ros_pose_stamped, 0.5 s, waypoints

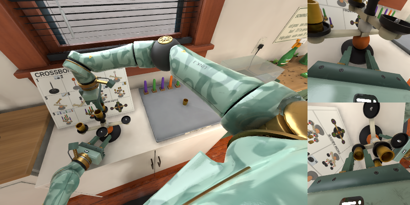R 579 -53 148, 0 1 -100, -92 40 0, 29. L 499 0 27, 57 -76 -30, -80 -60 0, 41. Base. Head -37 48. Camera 152 -47 552, 54 -40 -74, -60 -80 0
right_pose: {position: {x: 0.5792, y: -0.0530, z: 0.1480}, orientation: {x: -0.549, y: 0.836, z: 0.001, w: 0.004}}
right_gripper: {position: 0.0289}
left_pose: {position: {x: 0.4994, y: -0.0004, z: 0.0269}, orientation: {x: 0.720, y: -0.361, z: 0.530, w: 0.265}}
left_gripper: {position: 0.0409}
base: {forward: 0.0000, left: 0.0000, turn_left: 0.000}
head: {pan: -0.639, tilt: 0.833}

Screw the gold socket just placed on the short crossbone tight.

right_pose: {position: {x: 0.5815, y: -0.0544, z: 0.1473}, orientation: {x: -0.031, y: 0.999, z: 0.004, w: 0.001}}
right_gripper: {position: 0.0000}
left_pose: {position: {x: 0.4993, y: -0.0008, z: 0.0180}, orientation: {x: 0.726, y: -0.365, z: 0.521, w: 0.261}}
left_gripper: {position: 0.0403}
head: {pan: -0.638, tilt: 0.834}
